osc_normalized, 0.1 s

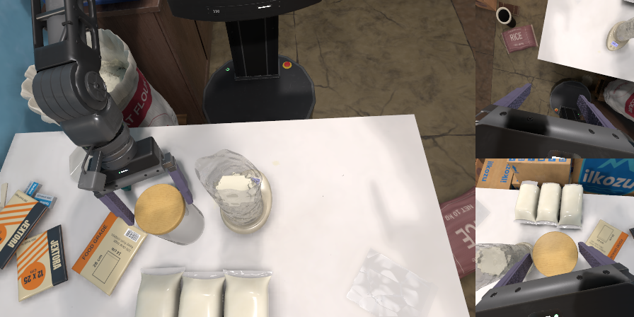R 756 -154 179, 35 13 -93, 34 -94 0, 110. L 401 320 367, 0 0 -100, 0 -100 0, 110. Camera 886 70 689, -40 -13 -91, -2 99 -13

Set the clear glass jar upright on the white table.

[-0.018, -0.015, 0.062, 0.000, 0.000, 0.000, -1.00, 0.000, 0.000, 0.000, 0.000, 0.000, 0.000, -1.00]
